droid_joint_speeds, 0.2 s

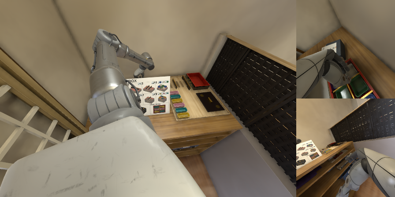R joints -60 5 10 138 91 -68 -27, 138 -165 56, 0 85 -52, 99 8 14, 104, tips 9 -10 133, 25 112 135, 6 113 135, -11 113 131. L joints 16 96 -53 87 86 -71 163, 357 792 104, 29 -1 -96, 90 -34 27, 15, tips 16 -34 135, 24 -66 136, 7 -66 135, -11 -43 71. Torso joints 848. Base. Head 64 48. Camera 85 74 694, 29 60 -75, 90 -43 0

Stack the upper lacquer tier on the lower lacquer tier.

[0.00, 0.00, 0.00, 0.00, 0.00, 0.00, 0.00, 0.00, 0.000, 0.000, 0.000, 0.000, 0.000, 0.000, 0.000, 0.000, 0.000, 0.000, 0.000, 0.000, 0.01, 0.13, 0.05, 0.08, 0.09, -0.06, -0.03, 0.85, 0.000, 0.000, 0.000, 0.000, 0.000, 0.000, 0.000, 0.000, 0.000, 0.000, 0.000, 0.000, -0.001, 0.000, 0.000, 0.00, 0.00, 0.00]
